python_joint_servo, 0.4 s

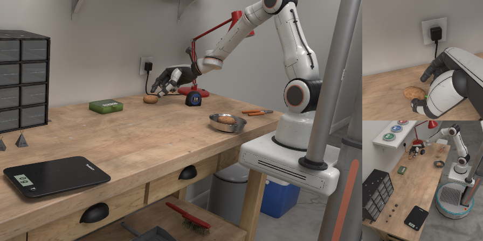R joints 17 26 111 -70 -31 119, 742 -31 57, 29 60 -75, 90 -43 1, 31, tips 21 30 176, 22 103 178, 8 62 104, -14 57 93, -30 56 84. Torso joints 502. Camera -405 1377 473, 55 -78 -28, -79 -60 12
arm.servo_j([0.289, 0.460, 1.931, -1.219, -0.533, 2.079])
arm.gripper.move(0.031)
arm.move_thumb(0.021, 0.030, 0.176)
arm.move_index(0.022, 0.103, 0.178)
arm.move_middle(0.008, 0.062, 0.104)
arm.move_ring(-0.014, 0.057, 0.093)
arm.move_little(-0.030, 0.056, 0.084)
torso.move(0.502)

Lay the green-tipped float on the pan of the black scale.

arm.servo_j([0.248, 0.514, 1.934, -1.033, -0.519, 1.903])
arm.gripper.move(0.027)
arm.move_thumb(0.021, 0.034, 0.176)
arm.move_index(0.022, 0.098, 0.178)
arm.move_middle(0.009, 0.062, 0.104)
arm.move_ring(-0.014, 0.058, 0.092)
arm.move_little(-0.030, 0.056, 0.083)
